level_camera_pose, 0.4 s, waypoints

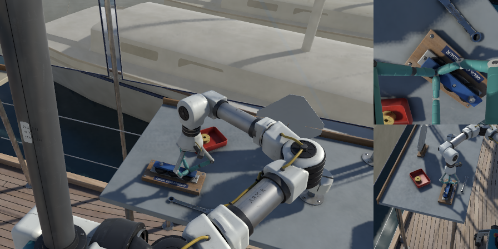R 37 825 775, 0 100 0, -99 0 13, 8, tips 0 -9 166, 10 5 167, -9 6 167. Camera 855, 2 61 79, 100 -4 0
R509706444500600500401500513008t500500500i500500500m500500500

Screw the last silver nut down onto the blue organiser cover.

R509706443499600500401500512011t500498500i502501500m498501500
